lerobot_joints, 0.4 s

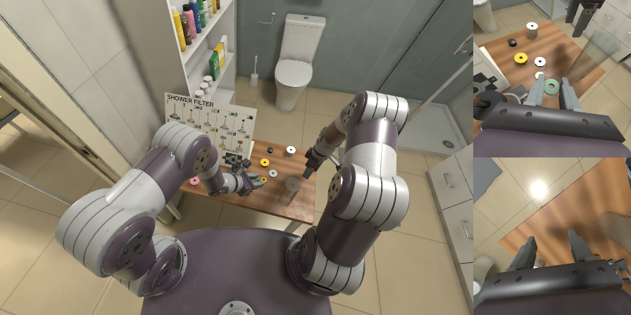R joints 19 32 34 89 0 26 -69, 432 -320 90, 0 0 -100, -77 64 0, 64. L joints -29 8 71 94 144 46 5, 365 -86 122, 37 -69 -62, -88 -47 0, 31. Torso joints 729. Base. Head 0 56. Camera 14 -1 812, 56 0 -83, 0 -100 0
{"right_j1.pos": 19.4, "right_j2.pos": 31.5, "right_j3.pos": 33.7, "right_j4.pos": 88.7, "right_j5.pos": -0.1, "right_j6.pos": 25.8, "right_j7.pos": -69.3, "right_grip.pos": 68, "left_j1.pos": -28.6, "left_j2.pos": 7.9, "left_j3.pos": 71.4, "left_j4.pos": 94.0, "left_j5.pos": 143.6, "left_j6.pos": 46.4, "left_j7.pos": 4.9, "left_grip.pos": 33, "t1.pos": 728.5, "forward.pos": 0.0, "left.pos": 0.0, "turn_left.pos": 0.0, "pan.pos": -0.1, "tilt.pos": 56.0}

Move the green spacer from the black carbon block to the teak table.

{"right_j1.pos": 19.4, "right_j2.pos": 31.6, "right_j3.pos": 33.6, "right_j4.pos": 88.7, "right_j5.pos": 0.0, "right_j6.pos": 25.9, "right_j7.pos": -69.4, "right_grip.pos": 68, "left_j1.pos": -32.0, "left_j2.pos": 26.1, "left_j3.pos": 76.5, "left_j4.pos": 77.5, "left_j5.pos": 147.3, "left_j6.pos": 52.5, "left_j7.pos": -0.7, "left_grip.pos": 0, "t1.pos": 729.3, "forward.pos": 0.0, "left.pos": 0.0, "turn_left.pos": 0.0, "pan.pos": 0.0, "tilt.pos": 55.9}
